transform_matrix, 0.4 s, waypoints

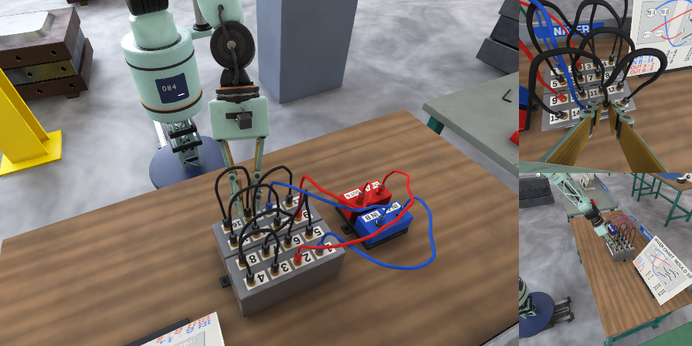R 950 17 155, 47 -17 -87, -35 -94 -1, 16. Base. Camera 1355 -116 721, -63 26 -73, 41 91 -3
matrix: 0.810 -0.347 0.473 0.950 -0.305 -0.938 -0.166 0.017 0.501 -0.009 -0.866 0.155; gripper: 0.016
base: 0.000 0.000 0.000

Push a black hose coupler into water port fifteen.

matrix: 0.812 -0.347 0.470 0.950 -0.305 -0.938 -0.164 0.017 0.498 -0.010 -0.867 0.138; gripper: 0.000
